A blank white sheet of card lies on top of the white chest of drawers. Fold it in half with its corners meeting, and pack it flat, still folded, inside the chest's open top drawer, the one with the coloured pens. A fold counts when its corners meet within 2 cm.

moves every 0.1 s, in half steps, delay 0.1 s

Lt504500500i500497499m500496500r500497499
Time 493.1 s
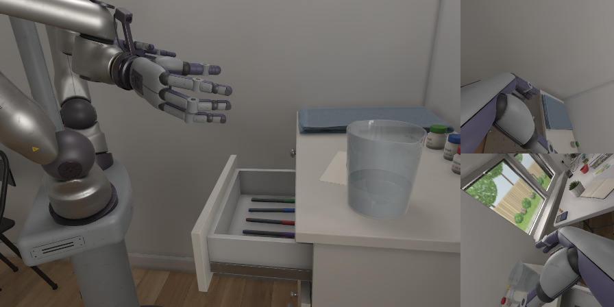C521 R493518384597516516512522403105t516488636i528615637m506616638r482616634 L447511497593513466472467410106t517512636i528385637m505384638r482384634

Lt520490500i501491496m500483495r498483493
Lt520479502i501493497m500482495
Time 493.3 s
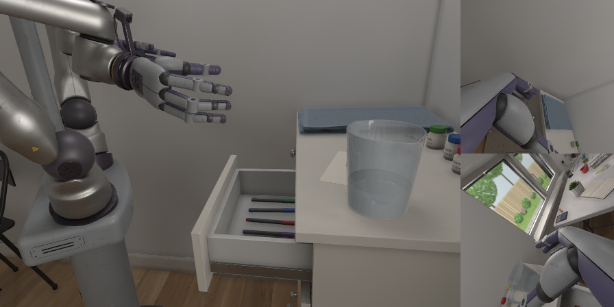C521 R493518384597516516512522403105t516488636i528615637m505616638r482616634 L447511497593513466472467410106t523510636i529382636m506379637r482379632

Lt515462502i501493497m500482494r498484492
Lt508461499i501493496m500483492r498484491
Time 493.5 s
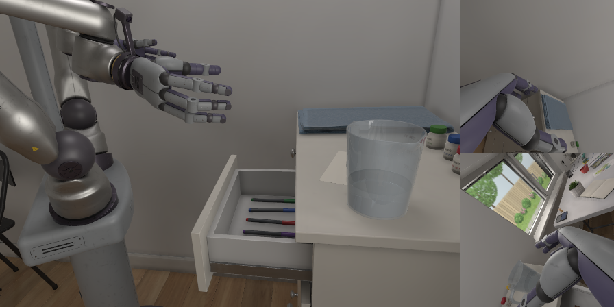C521 R493518384597516516512522403105t516488636i528615637m505616638r482616634 L447511497593513466472467410104t536492638i529377634m506366633r481367627

Lt506458492i501492495m500483491r498485490
Lt505460486i501492495m500487492r498485489
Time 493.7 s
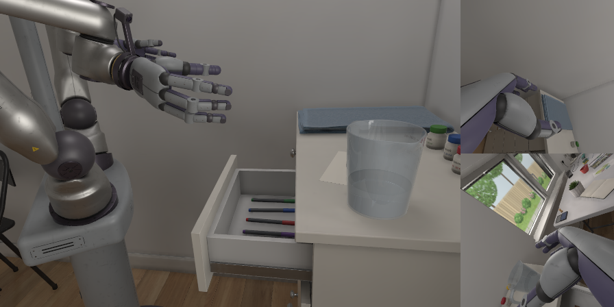C521 R493518384597516516512522403105t516488636i528615637m506616638r482616634 L447511497593513466472467410086t540466636i530372631m506355628r480357621

Lt504463482i501488492m500491495r499489491
Lt501467480i502486491m500494497r499492493
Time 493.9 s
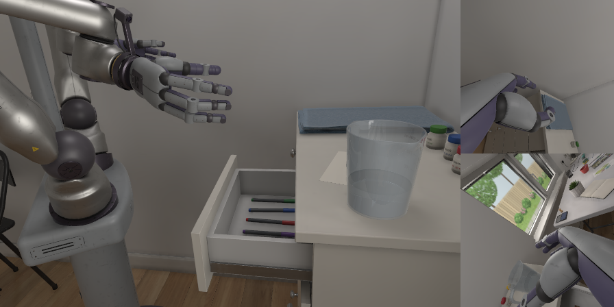C521 R493518384597516516512522403105t516488636i528615637m505616638r482616634 L447511497593513466472467410067t543441626i530366628m506348623r479349614

Lt498471478i502486490m500496498r499494495
Lt499480480i501488490m500496498r500495496
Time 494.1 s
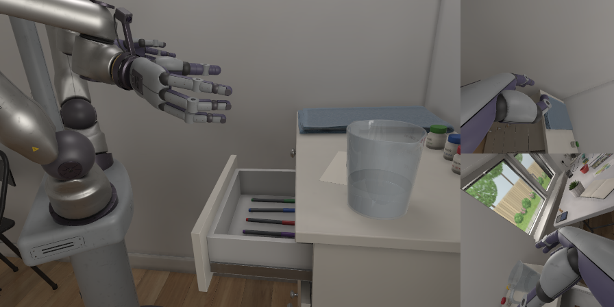C521 R493518384597516516512522403105t516488636i528615637m505616638r482616634 L447511497593513466472467410054t545421613i532357621m505345622r478345611

Lt508488482i501491492m500496498r500496496
Lt509493486i501492492m500496498r500497497
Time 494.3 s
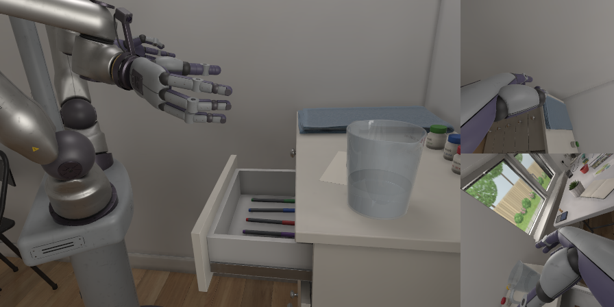C521 R493518384597516516512522403105t516488636i528615637m505616638r482616634 L447511497593513466472467410049t546411601i532350615m506343621r478342608

Lt508495487i501492491m500496497
Rt508504502i500504499m500501500 Lt506495487i501495494m500496497
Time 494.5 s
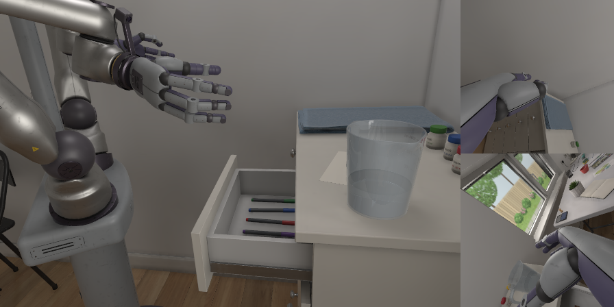C521 R493518384597516516512522403105t516488636i528615637m505616638r482616634 L447511497593513466472467410049t553408592i533345610m506340619r478340606

Rt541529501i502517492m500512499r500505499 Lt505495488i501496494m500496497
Rt563562486i503527485m500527494r498516494 Lt504496492i500498498m500497498
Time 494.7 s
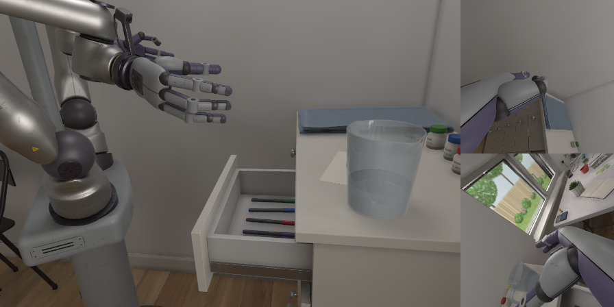C521 R493518384597516516512522403105t529494638i529620635m506619638r482617634 L447511497593513466472467410048t557405584i533342607m505337617r478340606

Rt555590463i504538472m500542482r497530486 Lt502498495m500497497
Rt512596448i503526478m500540477r497530483 Lm500497498
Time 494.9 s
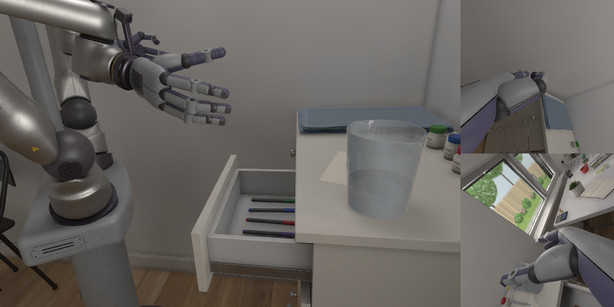C521 R493518384597516516512522403082t580543624i531642622m505642632r481632628 L447511497593513466472467410048t558403580i533341605m505336616r478340606

Rt485568459m500524484r497528479 Lt501499498m500497498
Rt478535478m500512488r498516485 Li500500499m500497498
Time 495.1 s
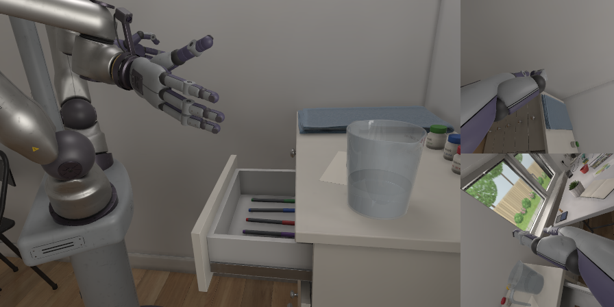C521 R493518384597516516512522403044t577600590i533656609m506665617r479651616 L447511497593513466472467410049t559402579i533341606m505334614r478340606

Rt486514491i500503496m500505494 Lm500496496
Rt492506496r500503496 Lm500497497
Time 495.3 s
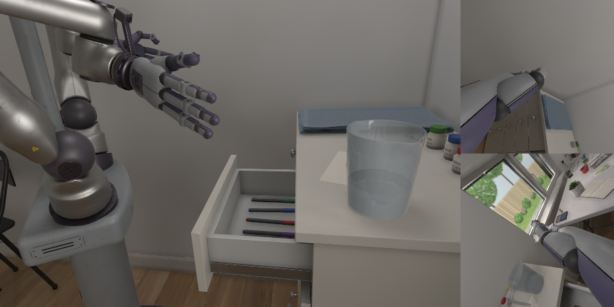C521 R493518384597516516512522403035t566611583i533657608m506669613r478659608 L447511497593513466472467410049t559402578i534341605m506331613r478340606

R501504502499498503500t495503499r500502497 L505502496500502500500
R501508504495496504500 L513508488502508499500
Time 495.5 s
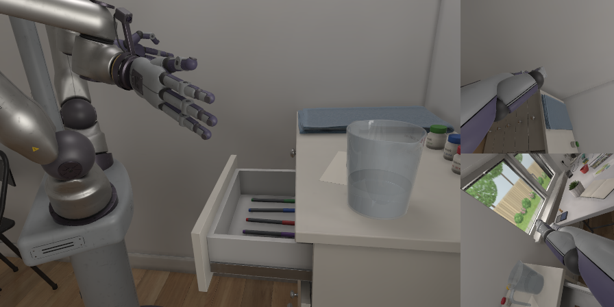C521 R493519384597517516513522403033t562614581i533658606m506670611r478660606 L448511497593513466471467410050t559402578i534341605m506330611r478340606

R502516508492494507500r500501498 L528516475504516499500
R502526512486490515500 L544524459504526499500
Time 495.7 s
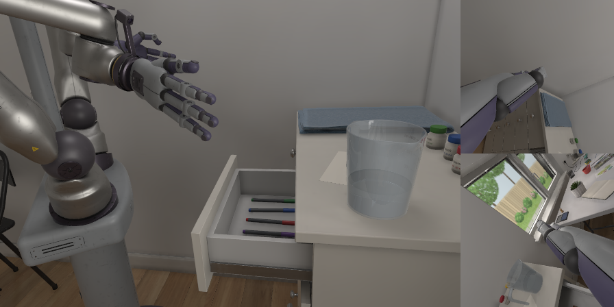C521 R493521385596520518514519403033t561614582i533659605m505670611r478661605 L450512494591513460466469411050t559402578i534341605m505330611r478340606

R501534516481484519500 L557534447506536500500
R500542521477480522500r500499501 L564540438509544501500
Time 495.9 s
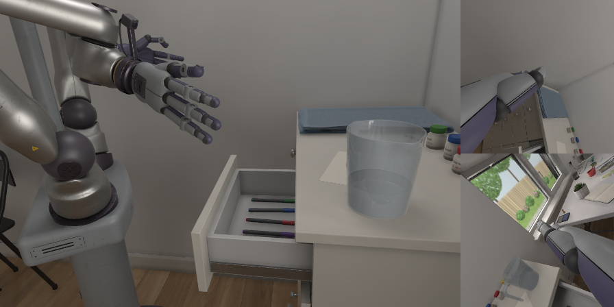C521 R493525387594528522519513403033t561614582i533659605m505670611r478662605 L457516488585514449454471416050t559402578i534341605m506330611r478340606

R500544521477480522500 L564544436511548503500t499500499
R500544519476480522500 L563544439514548504500
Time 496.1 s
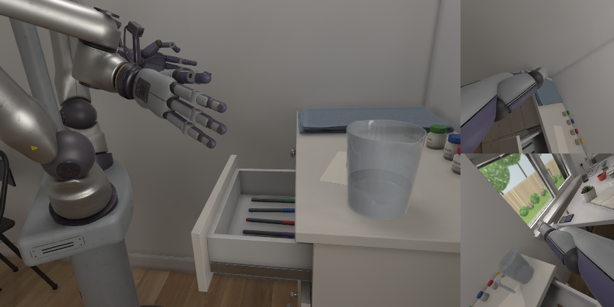C521 R493530390589538526525506403033t561614582i533659605m506670611r478661606 L463521480574517435440474424050t559402578i534341605m505330611r478340606

R498544515476480522500 L560544444515548508500t498501499
R498544515476478522500 L557542447518546509500
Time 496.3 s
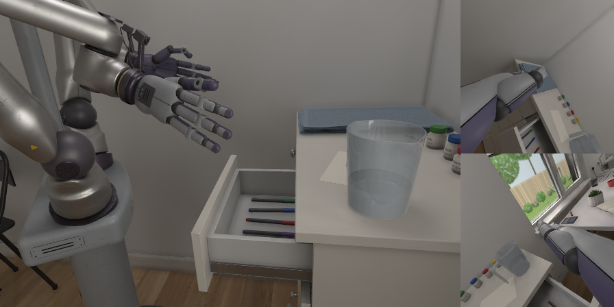C521 R493535392583548528532499405033t561614582i533659605m506670611r478661606 L469526473560523424428476435051t558402577i534341605m506330611r478340606

R496540514475478520500 L554540452519544507500
R495540512475478520500 L555540456523544507500t498501499
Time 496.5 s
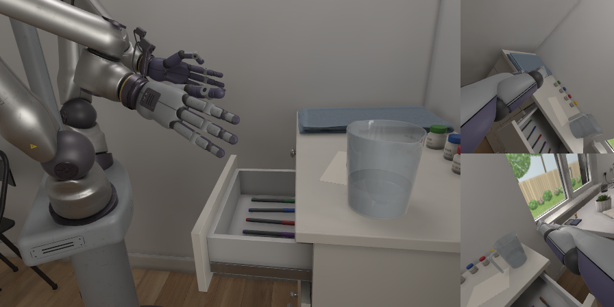C521 R492540393576557530540493409033t561614582i533659605m506670611r478661606 L475531467546530417418478447051t557403577i534341605m505330611r478340606

R495540512477478520500 L553538461526542509500
R495540510477478520500 L553538462528540508500t501500500
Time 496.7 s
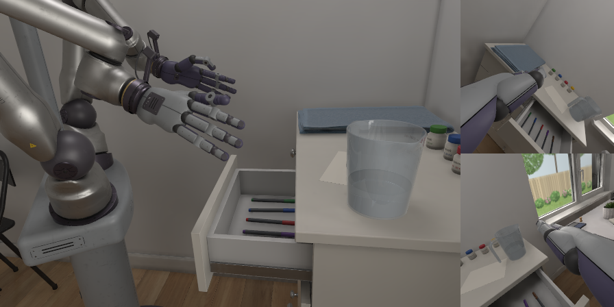C521 R491545395569566530549489413033t561614582i533659605m505670611r478661606 L480535462531540414411480459051t556402577i534341605m506330611r478340606

R494538508476478518500 L553538467529538506500t503499501
R494536508474476518500 L554538471533536504500
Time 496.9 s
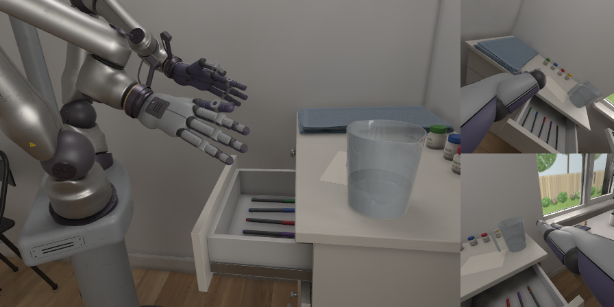C521 R490550396562573529557484419033t561614582i533659605m506670611r478661606 L485540458517551415406482470051t557402577i534341605m506330611r478340606

R494534506476476518500 L552534473535532504500
R495530504481480514500 L548532479534526502500
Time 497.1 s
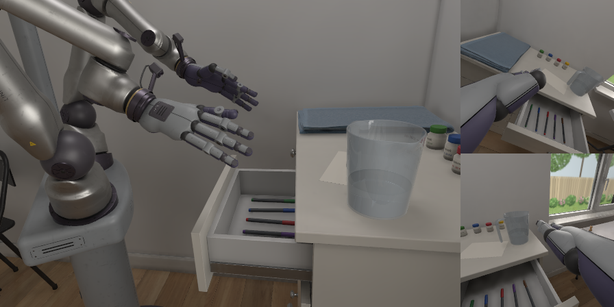C521 R489554396554580527565481426033t561614582i533659605m505670611r478661606 L490544455505562421403483480050t559402578i534341605m505330611r478340606

R496528501481480514500 L544530480534520500500t501500501
R496528501479478515500 L548532479537518497500t502500501
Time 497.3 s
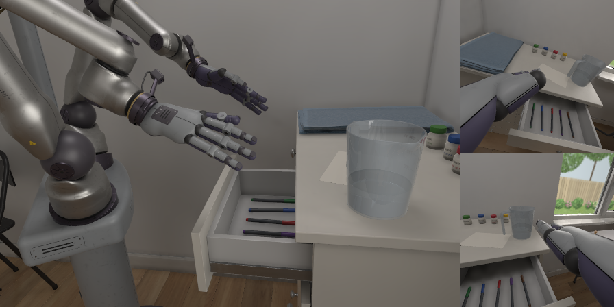C521 R489557396547585525572480433033t561614582i533659605m506670611r478661606 L494548453499572430402485486050t559401578i534341605m506330611r478340606

R496530501478476515500 L556534478542518495500
R496530499477474513500 L558534478544518495500t499500500
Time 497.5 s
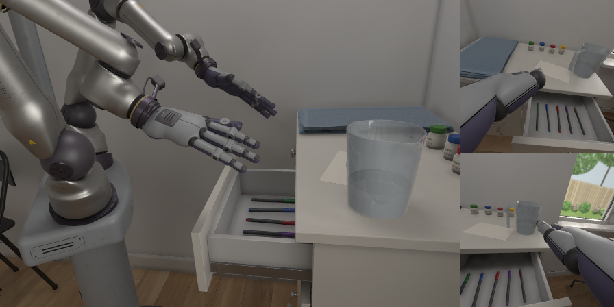C521 R488561396540589521579479442033t561614582i533659605m505670611r478661606 L500553451495582443401488491050t561402579i534341605m505330611r478340606

R496530499477474513500 L558532478546514494500
R497530497477472513500 L558532478547510490500
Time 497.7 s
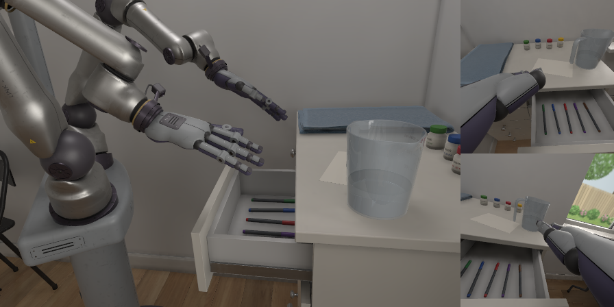C521 R487564396533593517585478452033t561614582i533659605m506670611r478661606 L506557449494591458400491495050t559401579i534341605m506330611r478340606

R499528496477472513500 L560534477548508487500
R499526496477472513500 L558532478548506485500t501500500
